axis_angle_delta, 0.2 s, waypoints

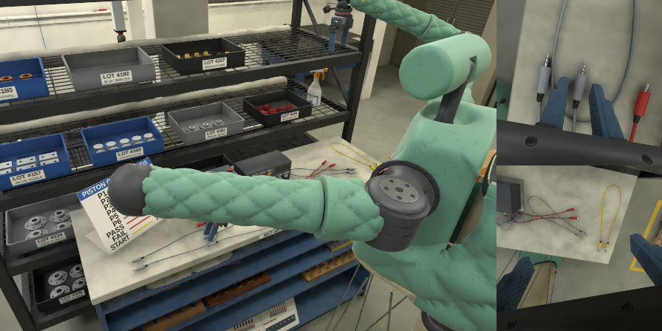R 599 -589 553, 0 0 -100, 0 -100 0, 110. L 653 192 16, 14 32 -94, 91 -41 0, 24. Camera -20 901 957, 49 -68 -55, -80 -60 3

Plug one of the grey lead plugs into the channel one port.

right position: 0.0 0.0 0.0; rotation: -0.86 -0.49 -0.15 0.1
left position: 0.0 0.1 0.0; rotation: -0.72 0.41 -0.56 0.4; gripper: 0.0
